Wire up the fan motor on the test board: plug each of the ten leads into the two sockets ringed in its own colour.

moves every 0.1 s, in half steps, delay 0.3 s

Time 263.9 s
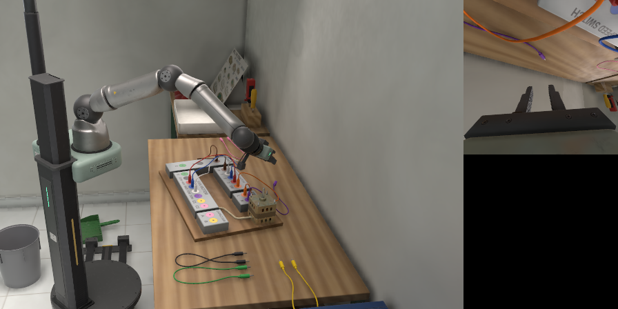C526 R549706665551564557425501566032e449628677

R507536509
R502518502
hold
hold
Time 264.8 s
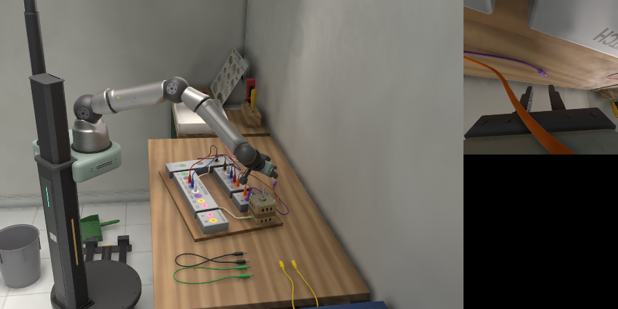C526 R552722669552564556426500567032e454640678

R516548523
R515542519
R508530512
R505518505
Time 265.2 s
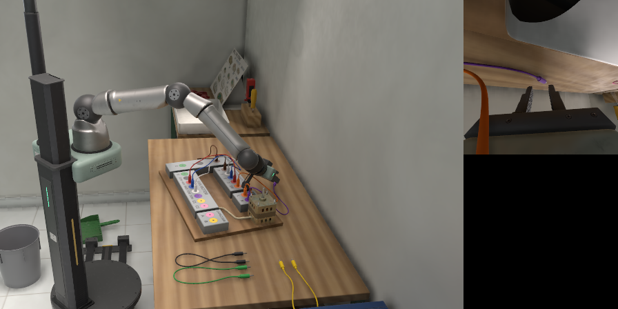C526 R555730674551564557426500567032e456646678

hold
hold
R502508502
R502508502500500500468
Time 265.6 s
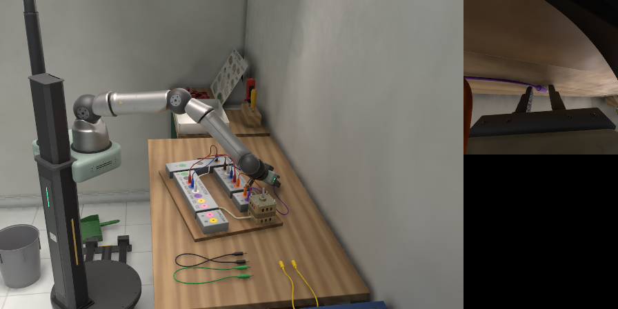C526 R557735676552564557426500567032e457651678

hold
hold
hold
hold
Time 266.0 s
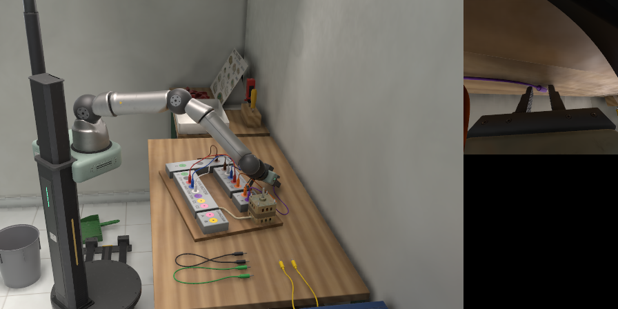C526 R557735676552564557426500567018e457651678

hold
R502496502
R500480502498500500500
R490458500493494495500
R476444498488488490500e488442520
R462438497479480482500
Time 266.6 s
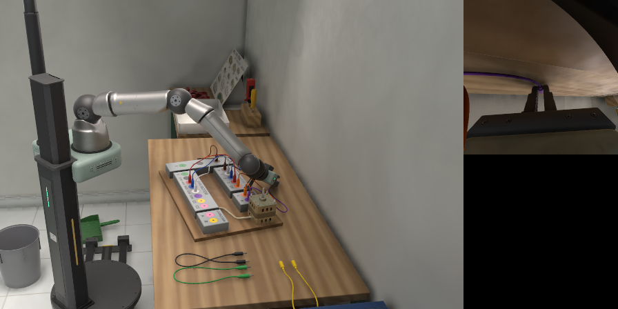C526 R557735676552564557426500567011e457651678

R448436497472474475500
R436440497465466470500
R426448495459460469500
R421450497455458468500
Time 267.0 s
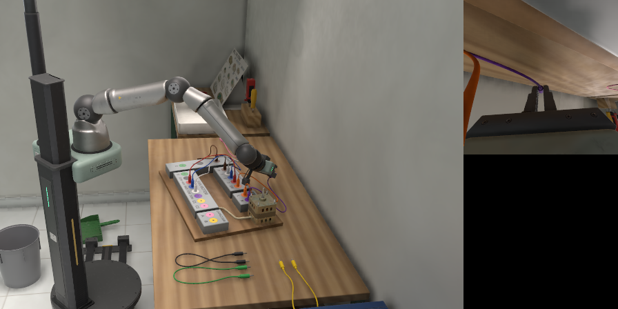C526 R552724676552565555421513560011e454638682

R421450497455458466500
R421450497455456468500
R422450495454456470500
R422450495454456470500e438432520
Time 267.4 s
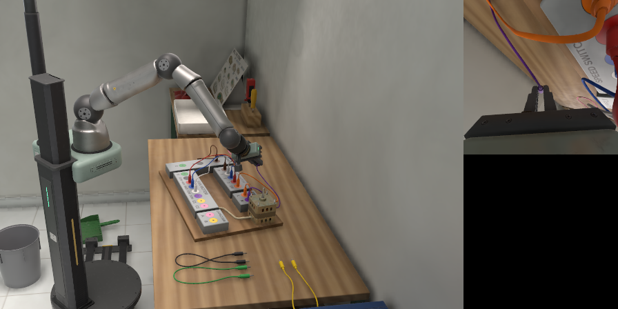C526 R536711675554568549416547527011e444617687

R422452495454456472500
R425456487454456474500
R431464476452456473500
R437476463452454473500
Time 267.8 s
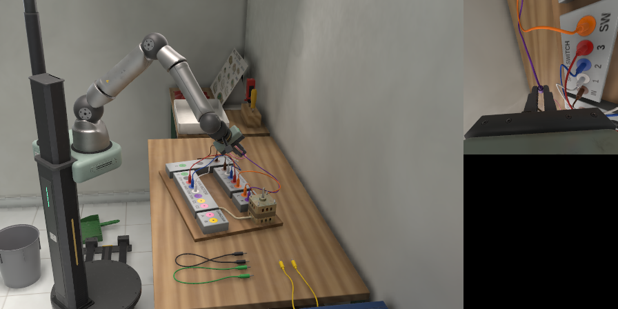C526 R519700674556570543430568481011e431601691

R442486449453454476500
R451498431453454478500
R455506421453454478500
R458510416453454478500
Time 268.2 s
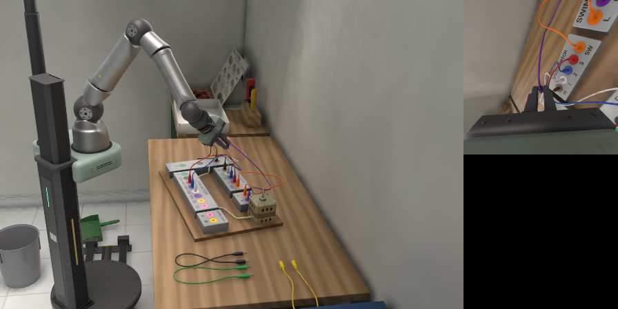C526 R503692669558573537459565436011e417590691

R458512414451454479500
R460516416452454482500
R459522420458458485500
R464538427466466488500
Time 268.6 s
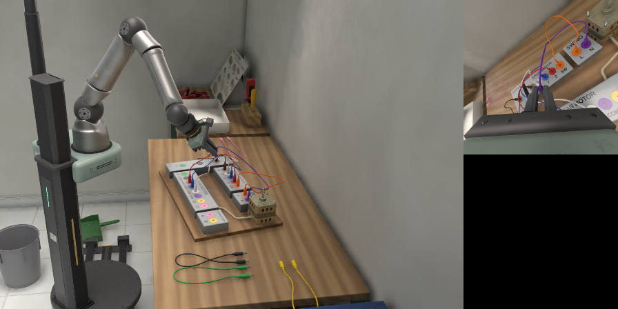C526 R493692652559575531496540409011e414588685

R468554438473476491500
R476560451483486495500
R482558464492492497500
R490548478
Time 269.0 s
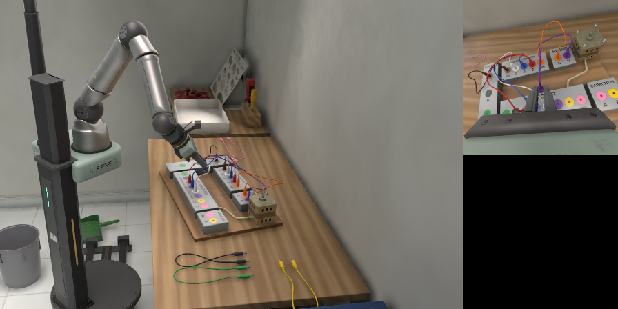C526 R484698635560576525529509405011e416591677

R494532489
R496516497
hold
hold
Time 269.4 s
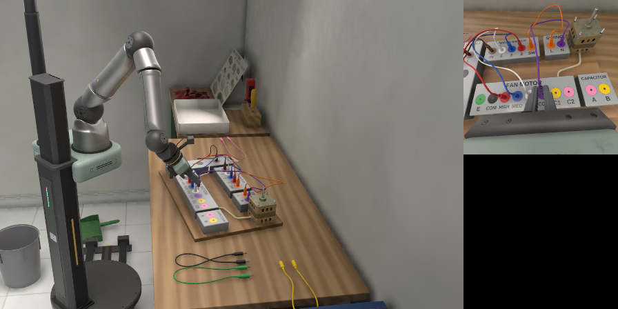C526 R480709627560577523536500407011e423598669

hold
hold
R502510498
R504520499
R502522498e517516497
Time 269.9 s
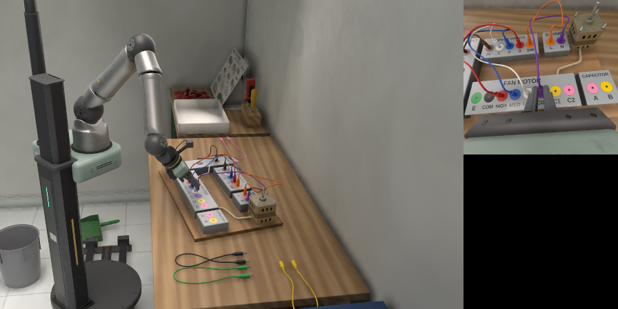C526 R479713626560577523536500407011e424599668

R500518500
R500510500
hold
hold
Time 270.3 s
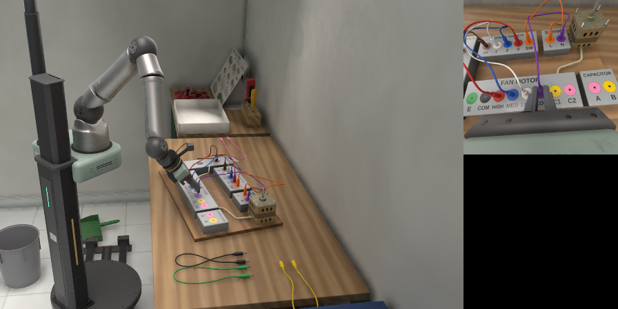C526 R480715626560577523536500407011e426602667

R500512500
R500522500
R500526498
R500526498
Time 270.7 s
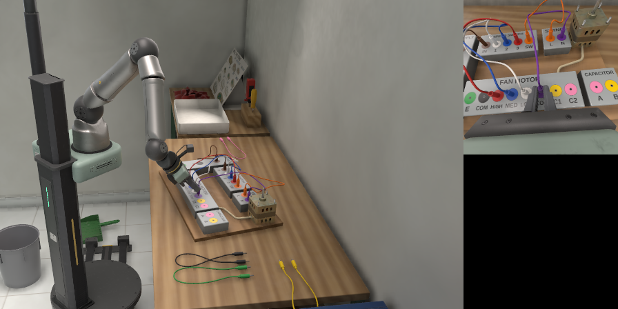C526 R480717626560576524536500407011e427602667

R500524498
R500518498
R500506498
R500496498
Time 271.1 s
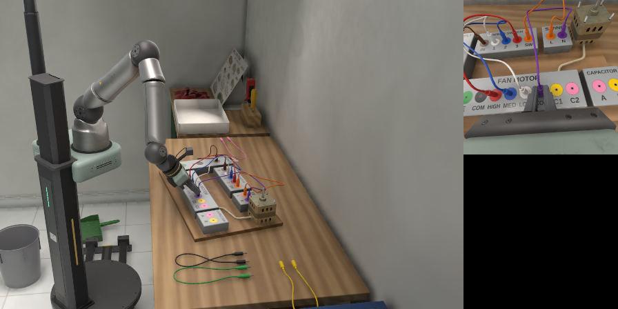C526 R480719626561576524536500407011e428604665

R500494498
hold
hold
R500496498498500500513
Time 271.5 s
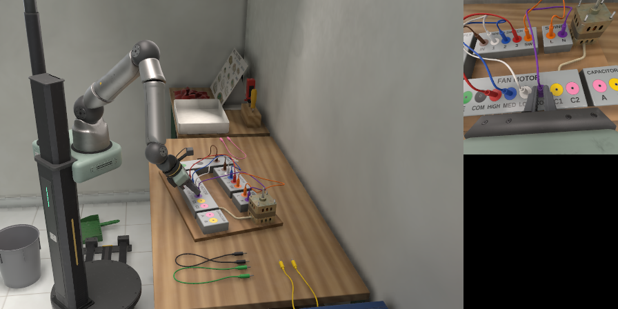C526 R480720626560576524536501407011e428604665

R500498498
hold
R498500500
R492490499
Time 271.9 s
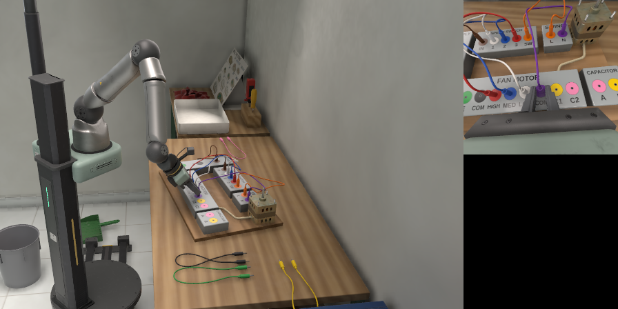C526 R480719625559577523536500407024e428604666

R485476495
R479454492
R477432490
R479408492
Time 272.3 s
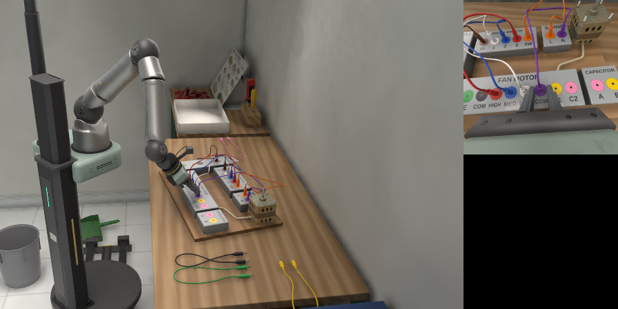C526 R479718625560577523536500407024e427603666

R481394493
R487398496
R494414499
R498440500
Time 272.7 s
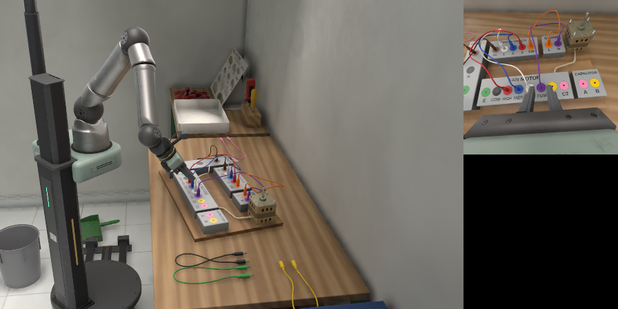C526 R474701623560577523536500407024e418594670

R498462498
R500482498
hold
hold
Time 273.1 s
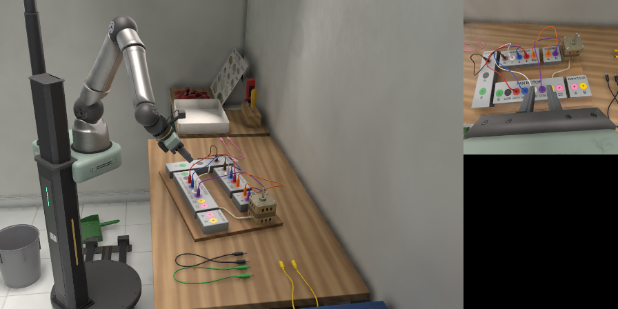C526 R472685623560577523536500407024e407586675

hold
B499499500
B494492500
R500500500 B484481500
B474471500
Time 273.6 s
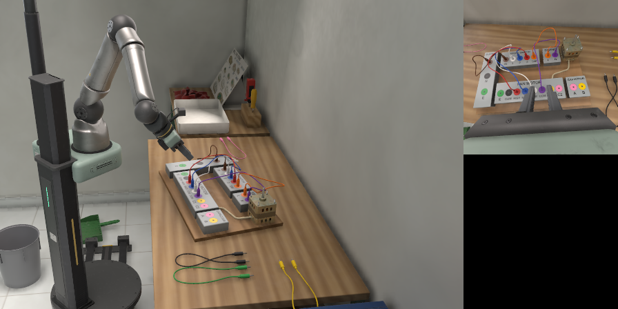C526 R472683623560577523536500407024e406585676

B469464500
B468462500
B471466500
B478476500
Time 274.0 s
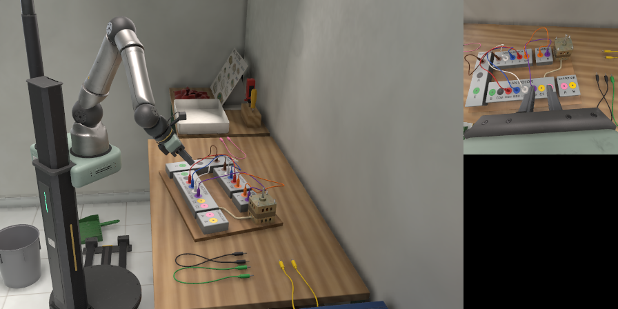C526 R474682613560577523536500407024e407585666

B489488500
hold
hold
hold
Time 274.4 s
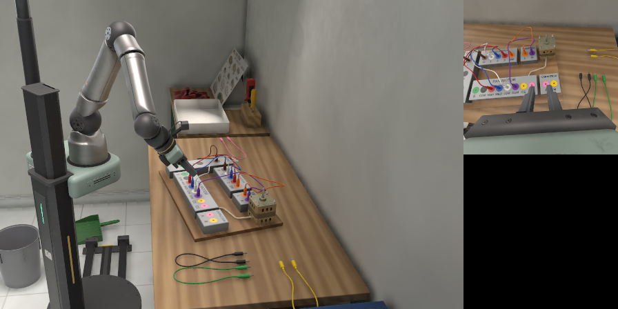C526 R477683593560577523536500407024e411585647

hold
hold
hold
R503502496504506501500
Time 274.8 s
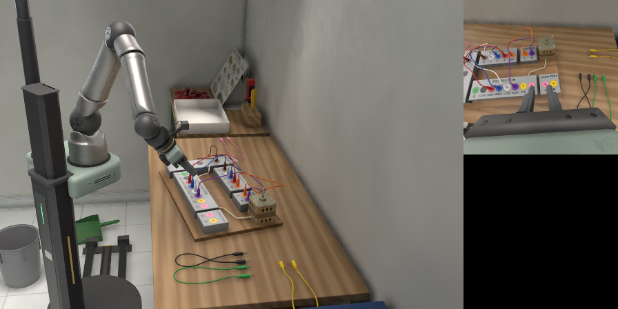C526 R477683593560577523536500407024e411585647

R508504491510512504500
R513506486515522505500
R516508480523530506500
R521510473531540507500
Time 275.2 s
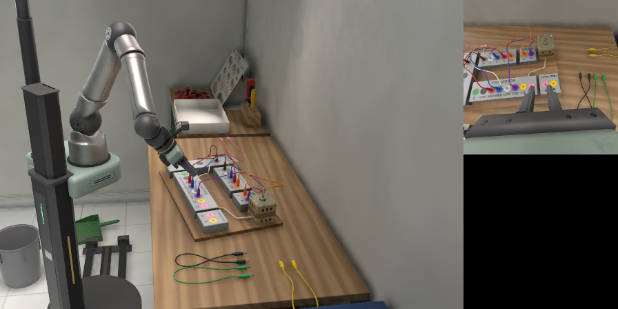C526 R478683593560577523533502406024e411585647

R526512466535548510500
R528514466539552511500
R528514464541552511500
R528514464541552509500
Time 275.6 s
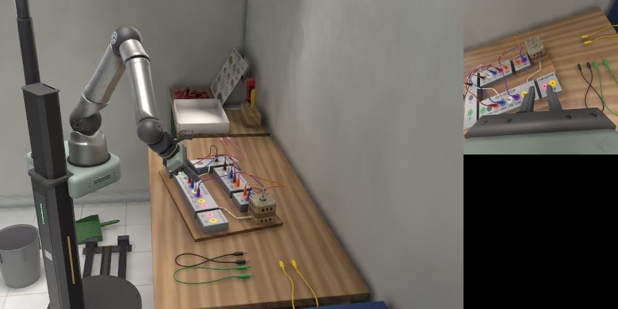C526 R481684589561576522512519403024e416588644

R528514466541552509500
R526516466541552509500
R526518466543550509500
R523522472543550509500
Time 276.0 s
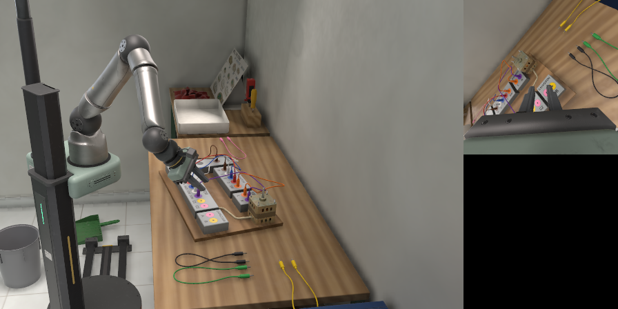C526 R488687581564574521473547416024e424594640

R521528473543550507500
R521532475543550507500
R520536477543550507500e525534482
R518536479543550507500e525534484
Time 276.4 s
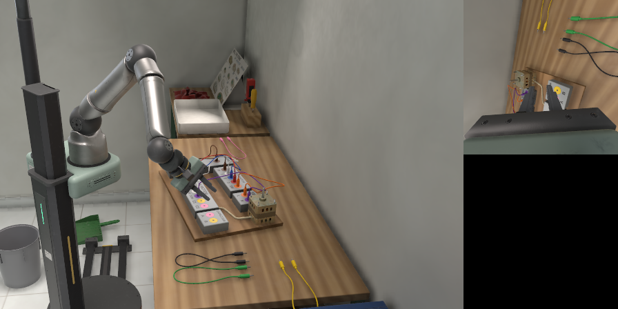C526 R494692573566572519439567458024e430601635

R518536477545550508500
R517536474545550508500
R518536477545548508500
R518536479547548508500
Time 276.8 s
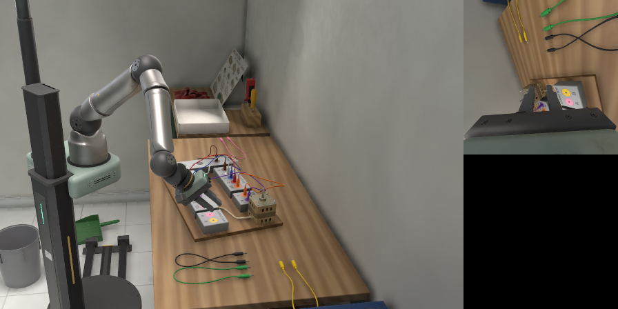C526 R498699569569570518428570501024e435608630

R518536479548548506500
R516536478546548506500
R518536477546548506503
R518536477546546506500
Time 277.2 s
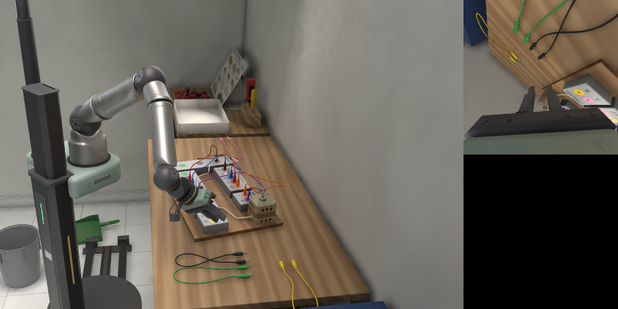C526 R502708563571568517436553556024e438616625

R516534478546544506500
R515528482540538505500
R513524486532530503500
R508516489522520502500
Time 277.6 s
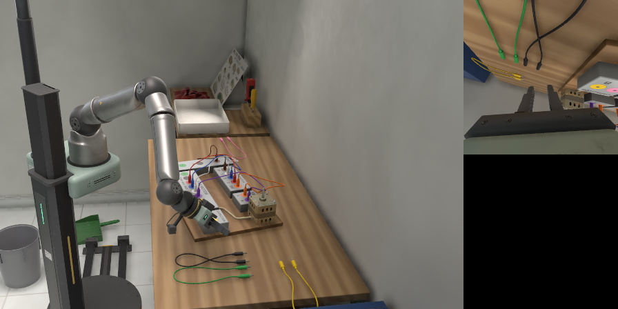C526 R506716558574566515461524589027e440623619

R503510492514514500500
hold
R502502500502502500500
hold
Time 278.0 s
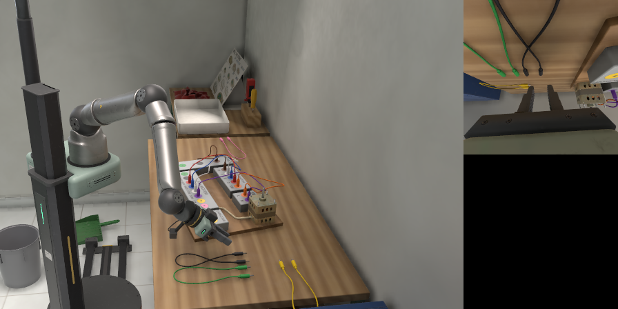C526 R509721555575565514480502598027e441629615

R500500500
hold
hold
R500500502
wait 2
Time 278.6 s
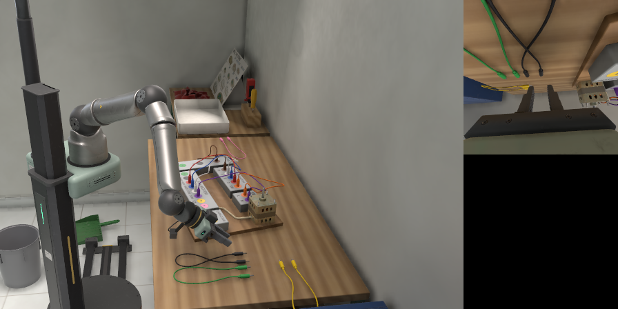C526 R509721555575565514482500598027e441629615

hold
R506508503
R511518504
R523534506e518532501
R529546507
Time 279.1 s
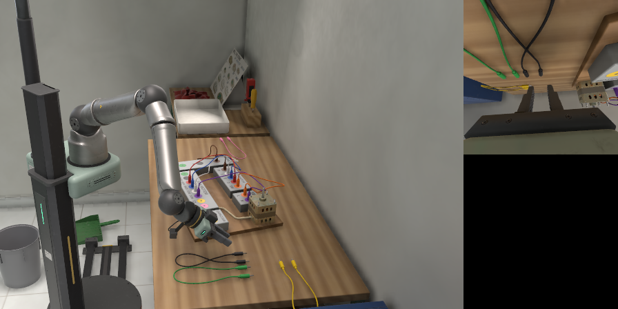C526 R509721555575564514482500598027e441629615

R529550507
R523542506
R516528503
R508516501
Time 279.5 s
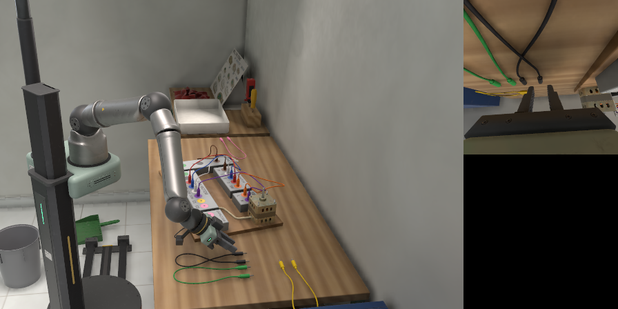C526 R514730556575565514482500598027e444635615

R502506500
hold
hold
R500506500500500502473
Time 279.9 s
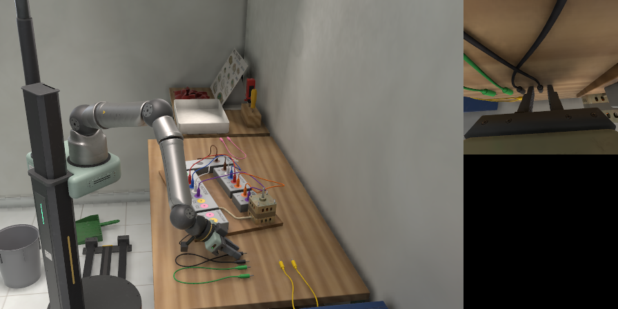C526 R517735557575564514482500598027e446640614

hold
hold
R502506500
hold
hold
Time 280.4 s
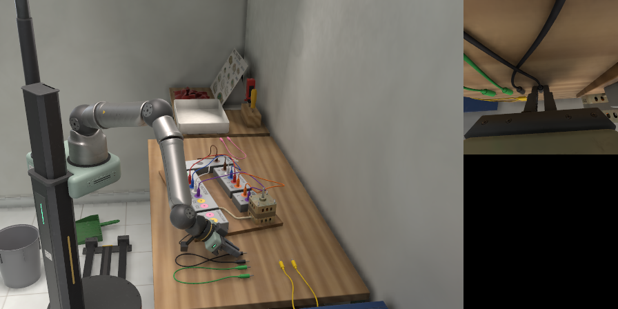C526 R517735557575565514482500598011e446640614

R502492500
R502474500
R502442498
R505414497496498499500
R507390495492492499500
R507374493488486498500e483442526
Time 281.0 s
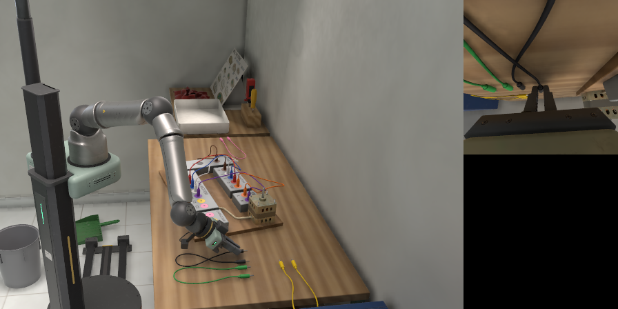C526 R517731557575565514482500598011e445639614

R508366491480480499500e483446526
R512362492474476498500e482450523
R512362492470472495500
R512364492468468495500
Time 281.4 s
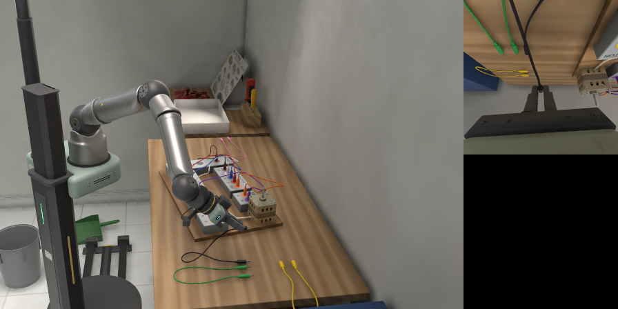C526 R519705555575565514474508596011e442626619

R507364493468468497500
R502364498468470497500
R493364507466468494500
R481364515468468495500
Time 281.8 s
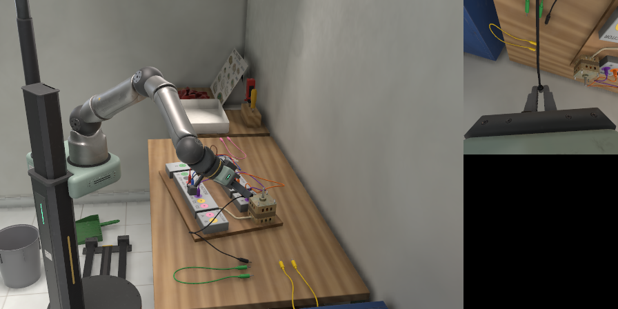C526 R521679554573566515457528586011e437616623

R472364524468468495500e471460515
R464364530468468495500e470460519
R457364537468466495500
R450366540468466495500
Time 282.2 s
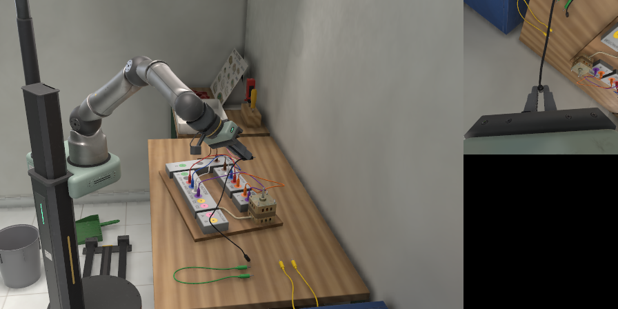C526 R518644556572568516438551560011e431608624

R448380542470468495500
R452400542470468495500
R455428537470466495500
R458452529470466495500
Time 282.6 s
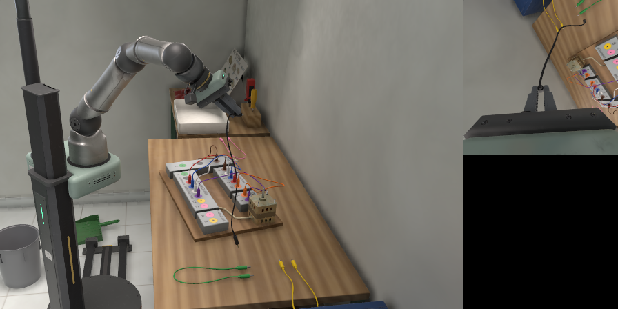C526 R508614564570569517429565529011e423599628

R466476523470466495500
R470494519470468495500
R473500516474472496500
R477500514480476497500
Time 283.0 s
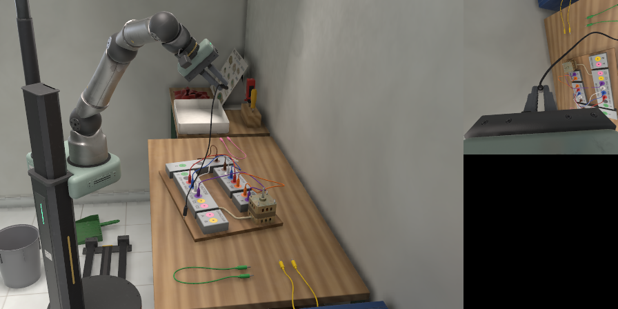C526 R498600572569570518429570494011e415591633

R482502511486484498500
R488502510492490499500
hold
hold
